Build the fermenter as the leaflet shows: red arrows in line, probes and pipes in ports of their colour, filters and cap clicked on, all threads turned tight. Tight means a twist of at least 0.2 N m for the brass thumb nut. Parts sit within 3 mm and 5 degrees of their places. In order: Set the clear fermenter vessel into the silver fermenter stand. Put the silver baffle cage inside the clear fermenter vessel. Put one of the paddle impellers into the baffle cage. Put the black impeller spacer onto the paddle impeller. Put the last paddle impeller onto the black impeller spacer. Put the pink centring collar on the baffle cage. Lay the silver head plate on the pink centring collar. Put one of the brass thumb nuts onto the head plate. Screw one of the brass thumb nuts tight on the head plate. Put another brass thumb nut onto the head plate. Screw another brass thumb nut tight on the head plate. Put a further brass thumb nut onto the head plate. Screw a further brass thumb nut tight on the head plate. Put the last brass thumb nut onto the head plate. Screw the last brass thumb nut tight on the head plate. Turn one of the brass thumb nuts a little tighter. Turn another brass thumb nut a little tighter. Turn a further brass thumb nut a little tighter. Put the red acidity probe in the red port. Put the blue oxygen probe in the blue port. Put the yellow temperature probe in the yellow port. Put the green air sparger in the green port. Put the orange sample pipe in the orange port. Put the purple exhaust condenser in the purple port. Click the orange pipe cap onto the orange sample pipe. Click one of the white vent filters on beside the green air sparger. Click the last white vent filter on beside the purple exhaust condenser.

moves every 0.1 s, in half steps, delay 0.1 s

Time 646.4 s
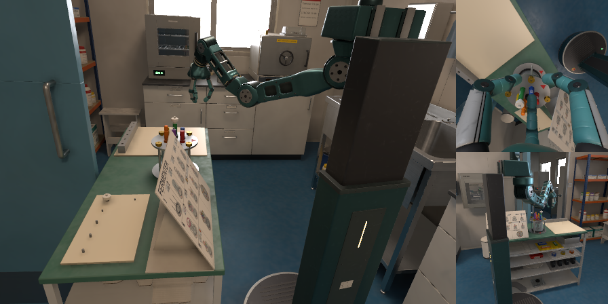C525 R476583572499600500548500412041t500471652i525515652m475514652e528565527

R558502543500514500500
R541512530501510499500
R520510513
R506504503
R499500499500500500500
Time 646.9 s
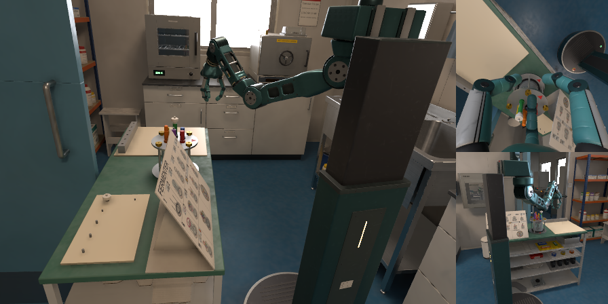C525 R485584579500600500541500409041t500471652i525515652m475514652e532568530

hold
hold
B498500497
B493500492
B487500485
B482500479
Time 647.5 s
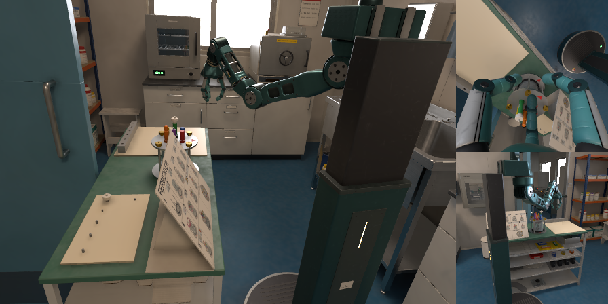C525 R487584579500600500540500408041t500471652i525515652m475514652e534568529

R503496497 B478501473
R503498500 B473501467
B467501462
B462501457
R502498497 B458502451
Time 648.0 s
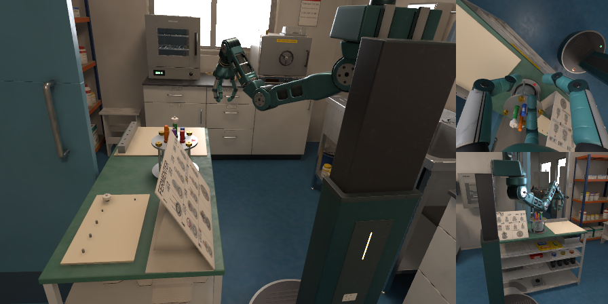C525 R501584578500600500531500405041t500471652i525515652m475514652e543568524

B454502445
B450503440
B446503436
B442504431
B439504429
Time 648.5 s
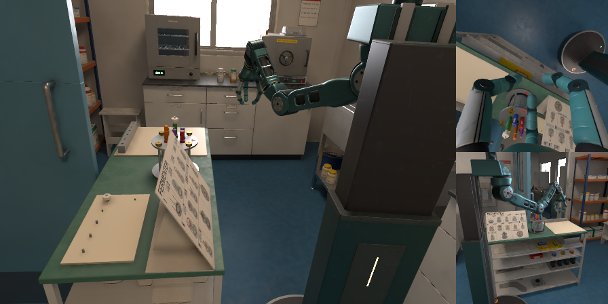C525 R534584570500600500509500400041t500471652i525515652m475514652e564568506

B436505424
B433505422
R500500500 B430505419
B428505417
B427506413
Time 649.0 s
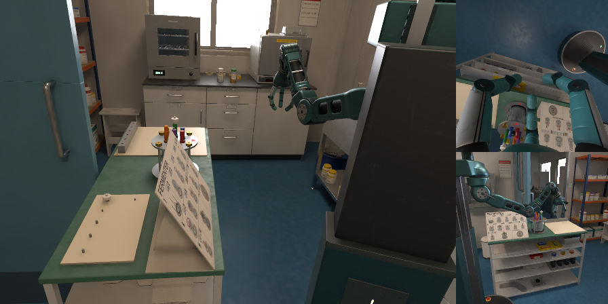C525 R569584550500600500482500402041t500471652i525515652m475514652e581568480

B426507411
B425507411
R500500500 B423507411
B423507411
B423507411
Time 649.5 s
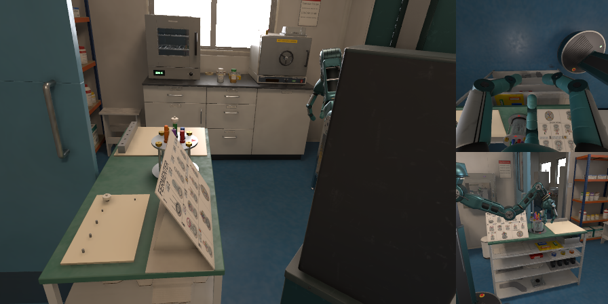C525 R603584515500600500451500413041t500471652i525515652m475514652e592568445

B424507411
B425507412
B426507413
B427506416
B429506418
